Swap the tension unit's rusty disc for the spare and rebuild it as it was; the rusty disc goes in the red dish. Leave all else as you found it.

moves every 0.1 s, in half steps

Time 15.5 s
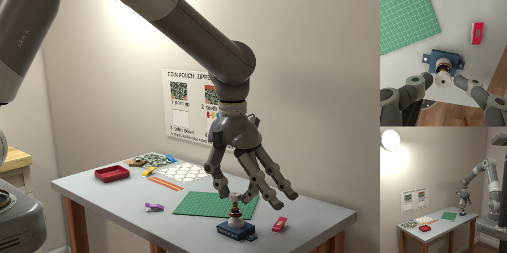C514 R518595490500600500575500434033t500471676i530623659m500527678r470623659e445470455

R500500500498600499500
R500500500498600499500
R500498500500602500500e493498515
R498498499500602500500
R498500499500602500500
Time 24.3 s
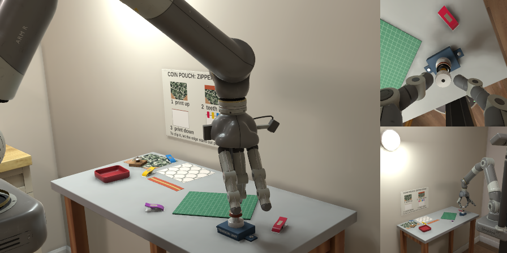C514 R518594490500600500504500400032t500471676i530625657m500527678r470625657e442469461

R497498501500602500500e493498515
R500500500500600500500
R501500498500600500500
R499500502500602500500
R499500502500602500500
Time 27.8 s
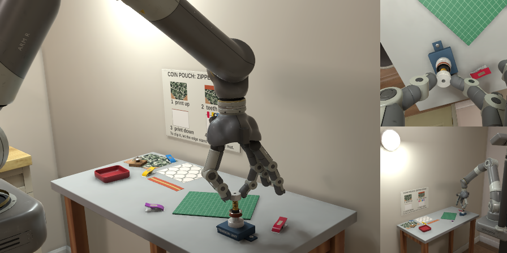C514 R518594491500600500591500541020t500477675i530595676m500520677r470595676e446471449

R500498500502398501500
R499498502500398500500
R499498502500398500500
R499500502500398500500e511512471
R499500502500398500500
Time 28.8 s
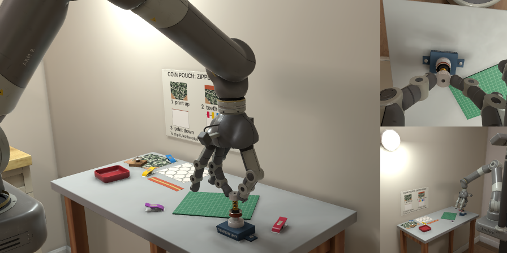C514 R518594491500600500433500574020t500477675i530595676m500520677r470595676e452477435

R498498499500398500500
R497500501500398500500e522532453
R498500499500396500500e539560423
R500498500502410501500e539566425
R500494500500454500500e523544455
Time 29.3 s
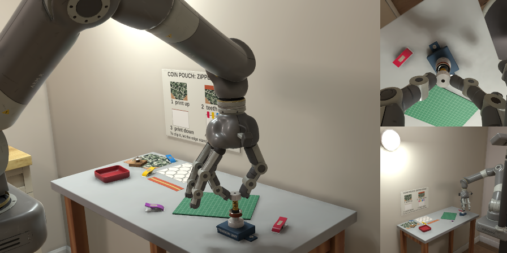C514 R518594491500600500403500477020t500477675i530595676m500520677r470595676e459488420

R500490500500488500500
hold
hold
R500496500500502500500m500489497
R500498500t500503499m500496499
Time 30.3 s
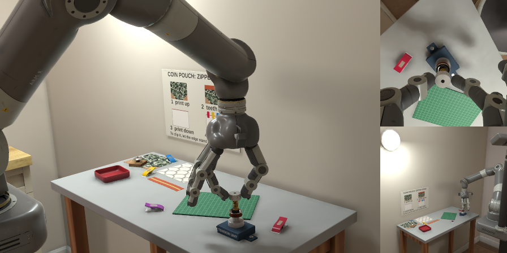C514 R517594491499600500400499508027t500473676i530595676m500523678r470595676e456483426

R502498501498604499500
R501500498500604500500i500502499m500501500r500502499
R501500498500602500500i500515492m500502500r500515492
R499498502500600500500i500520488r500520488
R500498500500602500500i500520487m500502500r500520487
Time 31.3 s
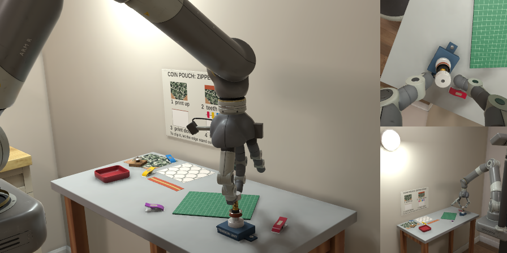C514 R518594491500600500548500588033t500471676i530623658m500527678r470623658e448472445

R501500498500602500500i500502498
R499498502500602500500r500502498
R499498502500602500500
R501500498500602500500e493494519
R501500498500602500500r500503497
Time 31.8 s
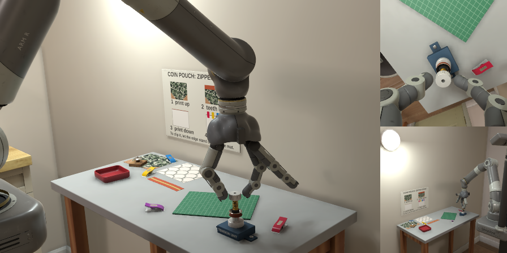C514 R518594491500600500600500507033t500471676i530623659m500527678r470622659e445470451

R498500499500600500500
R497500501500600500500
R500500500500602500500e494498517
R500500500500602500500
R498500499500602500500
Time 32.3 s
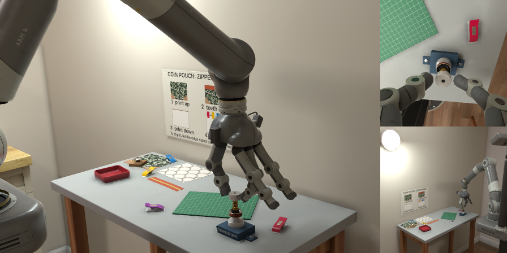C514 R518594490500600500561500421033t500471676i530623659m500527678r470622659e443469457

R497498501500602500500
R500500500499602502500
R500500500499602502500e497500517
R500500500498600499500
R500500500498600499500
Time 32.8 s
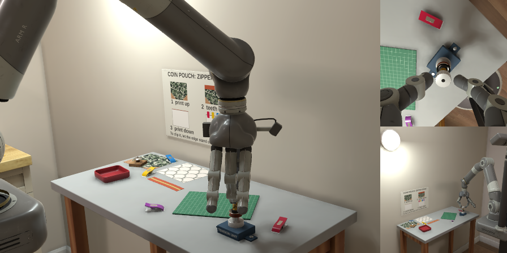C514 R518593490500600500467500406033t500471676i530623659m500527678r470622659e441469463

R499500502500602500500
R499500502500602500500
R500500500500602500500
R500500500500574500500e498500511
R500500500500530500500
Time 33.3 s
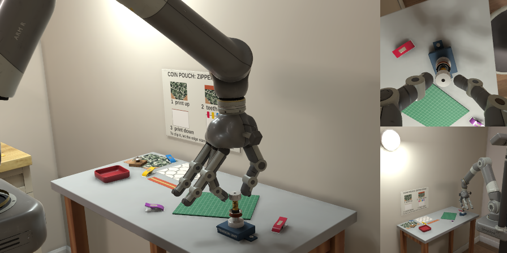C514 R518594491500600500405500468033t500471676i530623659m500527678r470622659e439468468

R500500500500506500500
hold
R500500500i500502498r500502498
Rt500505500m500496500
hold
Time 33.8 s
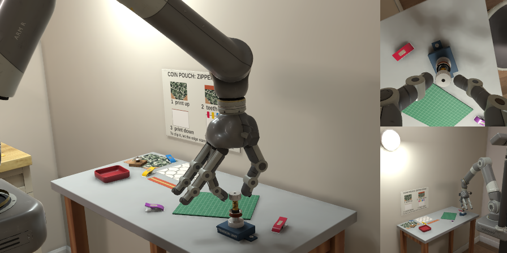C514 R518594491500600500404500471033t500471676i530623659m500527678r470622660e439468468

R500500500500498500500m500496500
Rt500505500m500496500
R500500500500498500500t500501500m500498500
Rt500504499i500500499m500494498r500501499
R498500499500472500500t500507497i500496503m500489496r500497502
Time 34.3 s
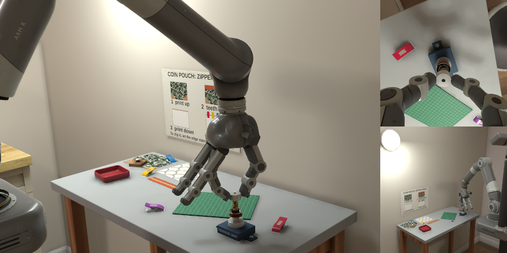C514 R518594491500600500405500470022t500476676i530621660m500522678r470621660e439468468

R498500499500430500500t500509497i500493506m500487495r500493505
R500500500500404500500t500510497i500494505m500487496r500493506
R500498500500398500500i500495503m500488496r500495503
R500498500500398500500i500495503r500498501e508502476
R500500500500398500500i500497502r500497502
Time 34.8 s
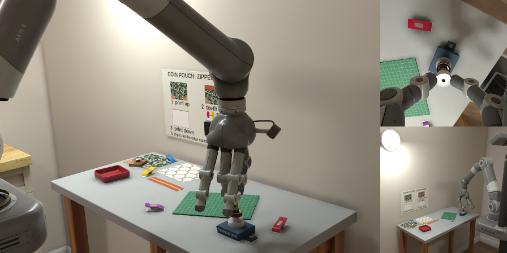C514 R518594491500600500460500408020t500477675i530607671m500520677r470609669e441469463

R500500500500398500500r500493504
R500498500500398500500
R500498500500398500500
R500500500502398501500i500503498r500496502e510502473
R500500500502398501500r500495502
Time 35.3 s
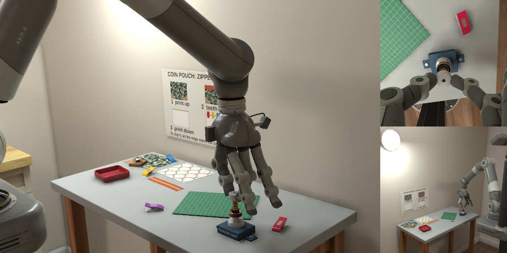C514 R518594491500600500555500416020t500478675i530606672m500521677r470602673e443469458

R502498501500398500500
R502498501500398500500r500496502
R502500501502398501500r500496502
R502500501502398501500e510506473
R502498501500398500500
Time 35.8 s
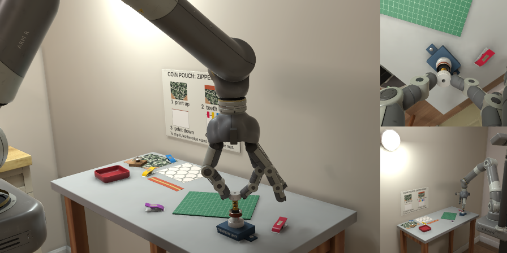C514 R518594491500600500600500500020t500477676i530606672m500520677r470596676e445470452

R500498500500398500500
R499500502500398500500
R499500502500398500500e511508471
R499498502500398500500
R499500502502398501500
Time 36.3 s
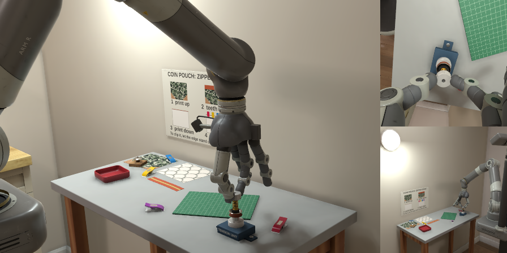C514 R518593491500600500554500584020t500477676i530606672m500520677r470595676e448472445

R499500502502398501500
R499498502500398500500
R499498502500398500500
R499500502500398500500e513514471
R497500501500398500500
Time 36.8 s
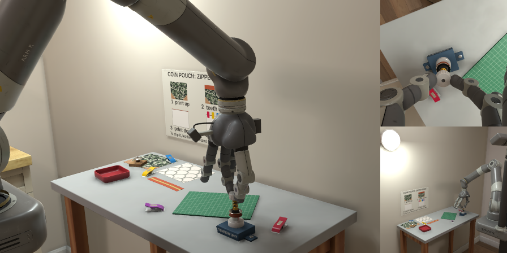C514 R518593491500600500459500591020t500477676i530606672m500520677r470595676e450475438

R497498501500398500500
R497500501500398500500
R498500499500398500500e513518471
R497500501499396502500e524532454
R497500501499396502500e537556429
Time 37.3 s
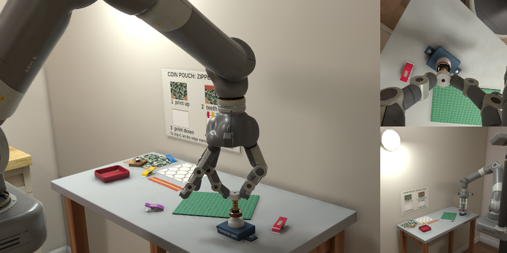C514 R518593491500600500401500515020t500477676i530606672m500520677r470595676e455480429

R498498499500408500500e539566423
R498494499500448500500e522546450
R500492500500486500500
R500492500
hold
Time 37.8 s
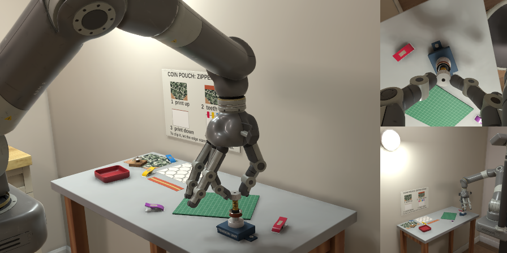C514 R518593491500600500404500472020t500477676i530606672m500520678r470595676e460490418

Rt500510496i500502499m500486495
hold
R498494499t500507498i500501499m500491497
R498496499t500501499i500499500m500498499
R498498499t500499500i500499501m500501500
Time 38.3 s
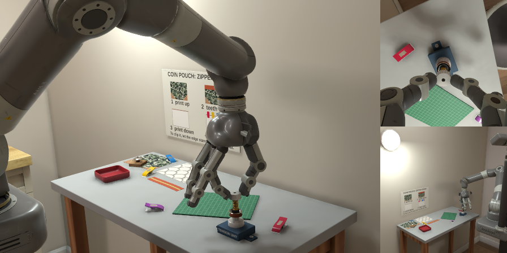C514 R518593491500600500404500473021t500477676i530606671m500521678r470595676e460490418

R498502499500502500500t500497500m500502500
R498504499500516500500t500497500m500504500
R499504502500556500500t500496500m500504500e480460540
R499502502500590500500e460428579
R499496502500602500500i500505497m500502500r500509496e460438579
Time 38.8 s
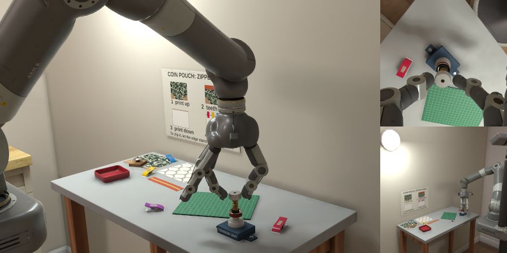C514 R517593491500600500402500522030t500472676i530606672m500525678r470595676e456482427

R500496500500604500500i500510493r500517491
R504500498500602500500i500513491m500501500r500520487
R502500501500602500500i500508494r500518487
R499500502500602500500i500505496m500501500r500513490
R500498500500602500500i500505496r500509493
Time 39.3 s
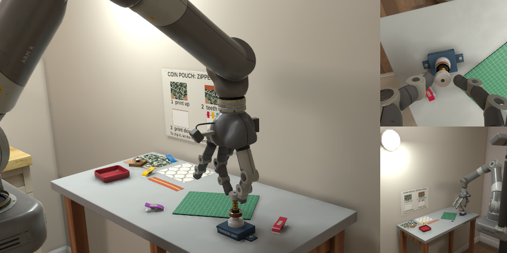C514 R518593491500600500466500594032t500471676i530617663m500527678r470620660e451475438

R501500498500602500500i500505496r500505496e491490523
R500500500500602500500i500505496r500503497
R500500500500600500500i500505496
R500498500500600500500
R500500500500602500500
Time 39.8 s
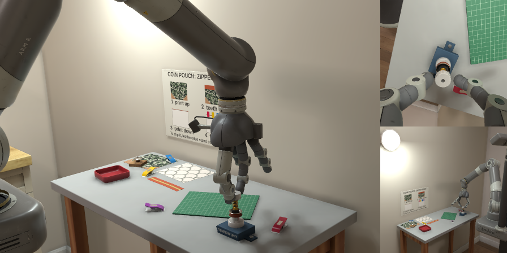C514 R518593491500600500551500586032t500471676i530623659m500527678r470624657e447472445

R500500500500602500500i500502498e493494519
R500500500500602500500
R499500497500602500500
R500500500500600500500i500503497
R500498500500600500500
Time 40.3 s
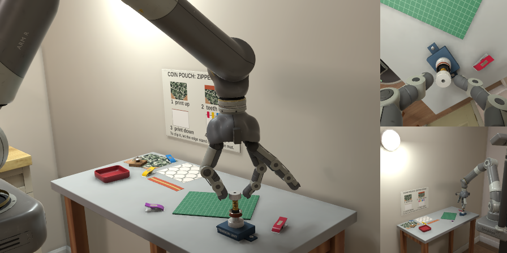C514 R518593491500600500600500494032t500471676i530622659m500527678r470624657e445470451

R500498500500602500500
R498500499500602500500e494496517
R498500499500602500500
R500500500500602500500
R499500502499600502500
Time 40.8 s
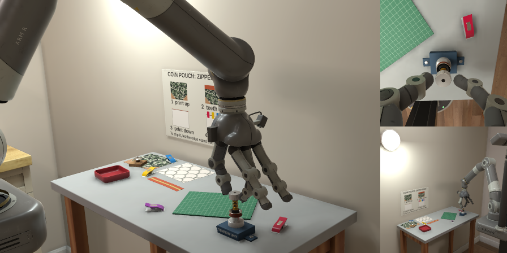C514 R518593490500600500557500418032t500471676i530622659m500527678r470624657e443469457

R500500500499602502500
R500500500498602499500e493498515
R498500499498600499500
R498500499500602500500
R499500502500602500500
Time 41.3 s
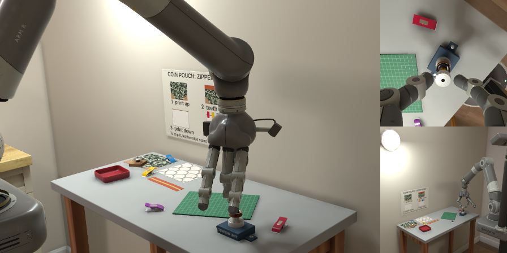C514 R518593490500600500454500411032t500471676i530622659m500527678r470624657e441469463

R499500502500602500500
R500500500500602500500
R500500500500598500500
R500500500498566499500
hold
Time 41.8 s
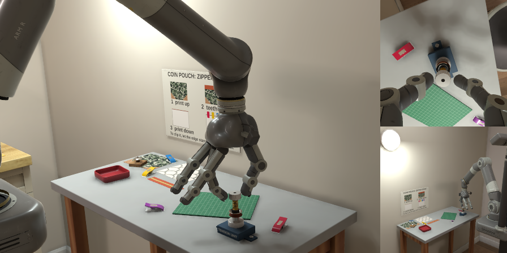C514 R518593491500600500404500471032t500471676i530622659m500527678r470624657e439468469

R500500500500502500500
hold
Rt500503500i500502498m500497500
Rt500505500m500494500
Rt500505500
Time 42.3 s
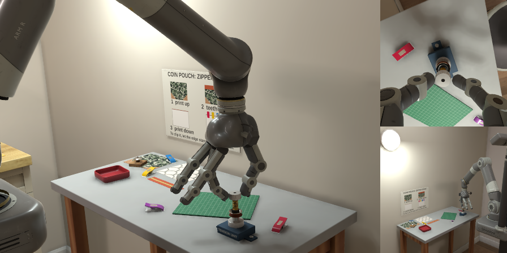C514 R518593491500600500404500470026t500474676i530621660m500523678r470624657e439468469

Rt500502500i500503497m500498500
R500500500500498500500t500503499i500502498m500495498r500499502
Rt500506498i500499500m500491497r500496503
R500500500500496500500t500510497i500496504m500486495r500493506
R500500500500464500500t500509497i500494505r500492506e504500486
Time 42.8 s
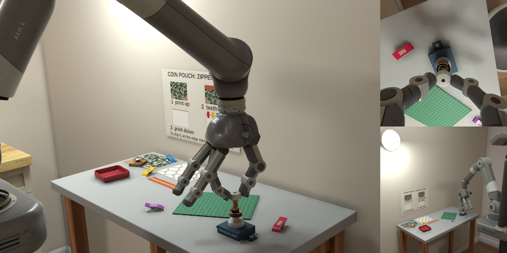C514 R518593491500600500406500465020t500477676i530617664m500520677r470619661e439469469

R500498500500422500500t500510497i500494505m500486495r500492506
R500498500500402500500i500494505r500492506
R500498500500398500500i500495504r500492505
R500498500500398500500r500492505
R500498500500398500500i500497502r500492505e509500475
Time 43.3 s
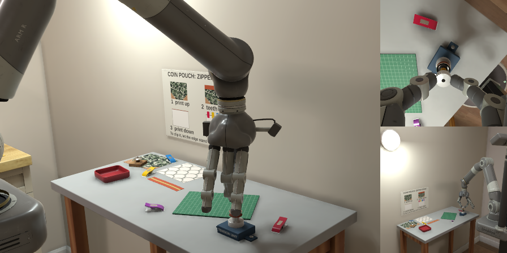C514 R518593491500600500473500404020t500477676i530609670m500520678r470608669e441469463

R500498500500398500500r500492505
R500500500502398501500r500492504
R500498500502398501500r500492504
R500498500500398500500r500493504
R500500500500398500500
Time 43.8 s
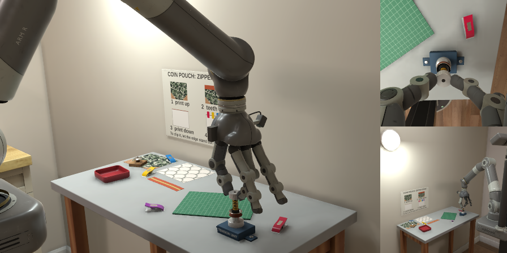C514 R518593490500600500558500419020t500477676i530608670m500520678r470597675e443469457

R500500500500398500500e510506476
R502500501500398500500
R500500500502398501500
R499500502502398501500
R500500500500398500500
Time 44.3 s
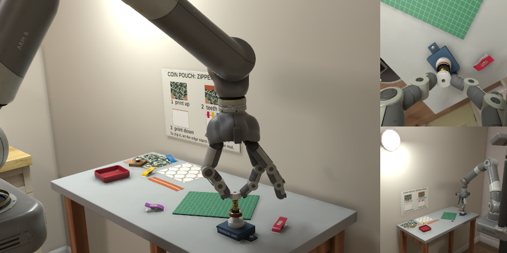C514 R518593491500600500600500505020t500477676i530608670m500520678r470595677e445470451

R500500500500398500500e511506474
R499500502500398500500
R500500500500398500500
R499500502500398500500
R499498502500398500500e511512471
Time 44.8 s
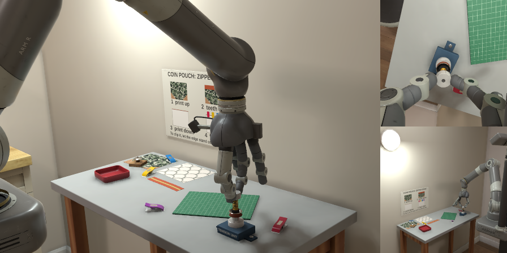C514 R518593491500600500542500591020t500477676i530608670m500520678r470595677e448472445

R499498502500398500500
R500500500500400500500
R499500502500398500500
R497500501500398500500
R498500499500398500500
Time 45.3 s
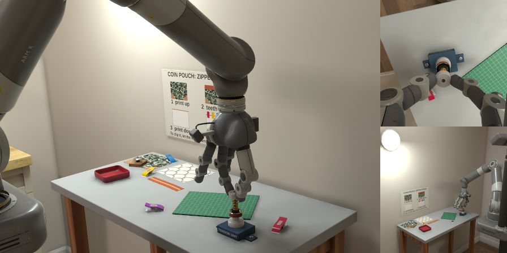C514 R518593491500600500456500590020t500477676i530608670m500520678r470595677e450475437

R500500500499398502500e516516470
R500500500499398502500
R498500499500400500500
R498500499500398500500e522534450
R498500499500396500500e540564421
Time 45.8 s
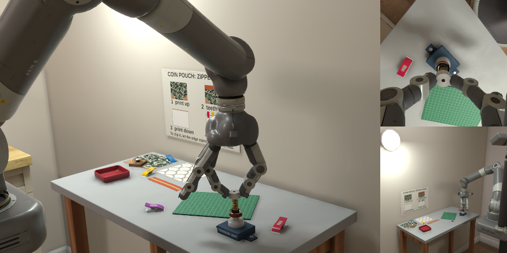C514 R517593491500600499400500501019t500477676i530608670m500520678r470595677e455481428

R501500498502416501500e537566424
R500494500500458500500e522540457
R500492500
R500496500500500500500
hold
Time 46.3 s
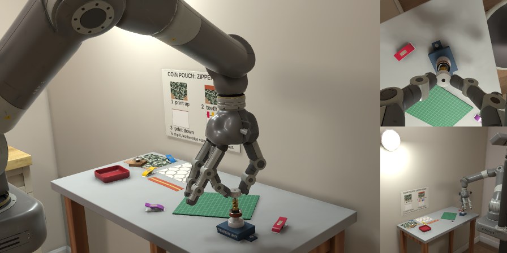C514 R518592491500600500404500472019t500477676i530608670m500520678r470595677e460490417

hold
hold
R499494502
R499488502
R495486508500508500500
R492488521500518500500
